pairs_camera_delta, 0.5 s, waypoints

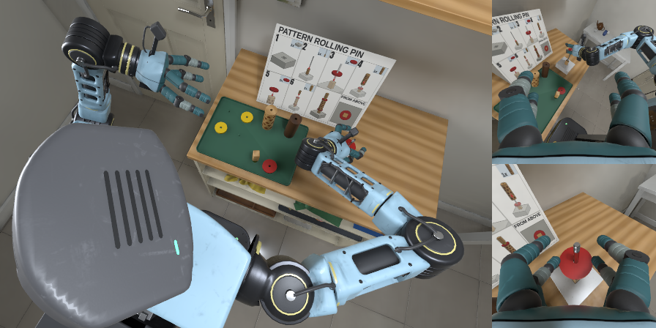R 334 -69 773, 75 -20 63, 45 85 -27, 65, tips 19 -41 131, 19 41 131, -19 36 132, -19 -30 132. L -101 -173 546, 87 22 43, 12 77 -63, 112, tips 19 66 131, 19 -66 131, -19 -66 131, -19 66 131. Base. Camera 894, 4 -32 -95

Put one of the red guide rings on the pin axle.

R: position x=-5 y=+28 z=+80 rotation rx=+0.0 ry=-0.1 rz=-0.1 grip=+1 thumb thumb_x=+0 thumb_y=+0 thumb_z=+0 index index_x=+0 index_y=+0 index_z=+0 middle middle_x=+0 middle_y=-11 middle_z=-1 ring ring_x=+0 ring_y=+11 ring_z=-2 | L: position x=+0 y=+0 z=+0 rotation rx=+0.0 ry=+0.1 rz=+0.0 | base forward=+0 left=+0 turn_left=+0.0
